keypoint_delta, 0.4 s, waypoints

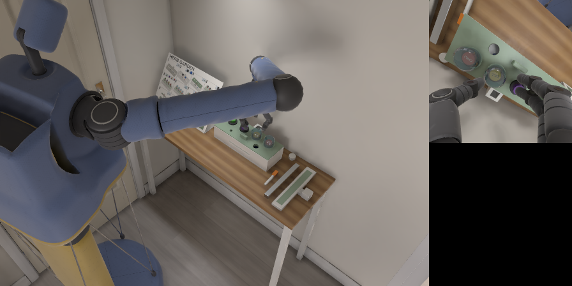R 205 1277 1351, 0 100 2, -97 -1 22, 65, tips 0 -44 176, 15 43 178, -15 43 178. Base. Camera 1441, 0 72 69, 100 0 0

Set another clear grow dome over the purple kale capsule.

R367486554505500507493500491t500500500i500501500m500501500 B500500500
